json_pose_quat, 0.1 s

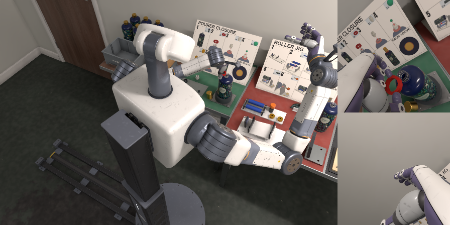R 614 -157 1393, 8 99 13, 100 -7 -5, 96, tips 15 -12 123, 21 106 124, 4 106 125, -13 107 122, -28 104 102. L 588 135 1009, 1 1 -100, -94 -35 -1, 20, tips 17 -23 107, 17 -70 108, 6 -45 64, -10 -42 57, -21 -41 52. Base. Camera -311 -470 2012, 40 49 -78, 72 -69 -6
{"right": {"position": [0.614, -0.157, 1.393], "rotation": [0.524, -0.498, -0.435, -0.537], "gripper": 0.096, "thumb": [0.015, -0.012, 0.123], "index": [0.021, 0.106, 0.124], "middle": [0.004, 0.106, 0.125], "ring": [-0.013, 0.107, 0.122], "little": [-0.028, 0.104, 0.102]}, "left": {"position": [0.588, 0.135, 1.009], "rotation": [0.007, -0.822, 0.569, -0.003], "gripper": 0.020, "thumb": [0.017, -0.023, 0.107], "index": [0.017, -0.070, 0.108], "middle": [0.006, -0.045, 0.064], "ring": [-0.010, -0.042, 0.057], "little": [-0.021, -0.041, 0.052]}, "base": [0.000, 0.000, 0.000]}

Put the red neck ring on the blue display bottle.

{"left": {"position": [0.602, 0.128, 1.007], "rotation": [0.045, -0.821, 0.568, -0.032], "gripper": 0.005, "thumb": [0.017, -0.026, 0.106], "index": [0.018, -0.065, 0.107]}}
